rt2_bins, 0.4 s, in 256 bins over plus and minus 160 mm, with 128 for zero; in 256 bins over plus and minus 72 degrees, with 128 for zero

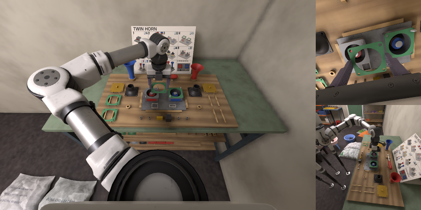R 715 -6 979, 0 -1 -100, 0 -100 1, 80. Base. Head 0 52. Camera 245 0 1424, 61 0 -79, 0 -100 0

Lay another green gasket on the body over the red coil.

0 139 155 113 128 128 128 78 128 128 128 128 128
